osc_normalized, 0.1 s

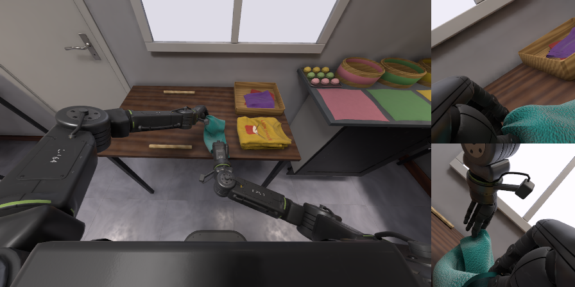R 491 0 854, 69 6 -72, 71 5 70, 0, tips 12 31 105, 18 42 105, 3 40 106, -11 38 102, -24 40 92. L 672 49 857, 28 -29 -92, -94 12 -32, 7, tips 14 -29 104, 18 -51 107, 3 -48 105, -11 -41 103, -23 -42 92. Base. Head 0 54. Camera 127 0 1383, 59 0 -81, 0 -100 0

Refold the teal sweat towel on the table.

[-0.001, 0.000, 0.015, 0.000, 0.000, 0.000, 1.00, 0.000, 0.000, 0.000, 0.000, 0.000, 0.000, 0.000, 0.000, 0.000, 0.000, 0.000, 0.000, 0.000, 0.000, 0.000, 0.003, 0.005, 0.005, 0.000, 0.000, 0.000, 1.00, 0.000, 0.000, 0.000, 0.000, 0.000, 0.000, 0.000, 0.000, 0.000, 0.000, 0.000, 0.000, 0.000, 0.000, 0.000, 0.000, 0.000, 0.000, 0.000, 0.000]
